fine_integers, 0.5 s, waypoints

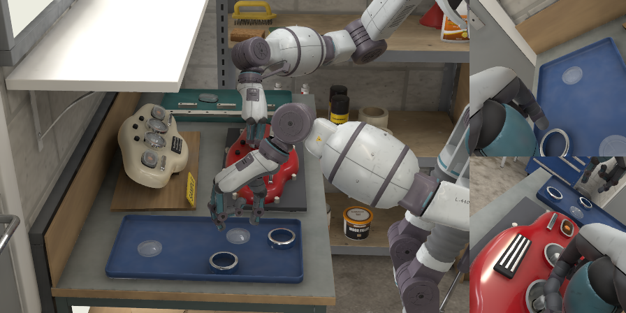R 500 -71 53, 0 1 -100, 0 100 1, 0, tips 22 50 132, 29 63 134, 9 56 79. L 526 365 102, -1 1 -100, -94 -34 0, 33, tips 21 -21 153, 22 -94 155, 8 -54 93. Base. Camera 452 1592 925, 6 -88 -48, -100 -6 -1
49956,-7059,5332,-14,31390,193,0,2185,5034,13181,2868,6291,13371,869,5611,7881,52632,36484,10240,-25682,18043,180,3265,2130,-2138,15295,2184,-9443,15450,847,-5443,9275,0,0,0

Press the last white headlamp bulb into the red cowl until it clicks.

49873,-7129,5258,-29,31380,168,0,2459,5519,12769,3124,5892,13061,870,5711,7580,52638,36477,10173,-25687,18046,195,3259,2135,-2124,15294,2181,-9448,15450,846,-5456,9278,8,8,0
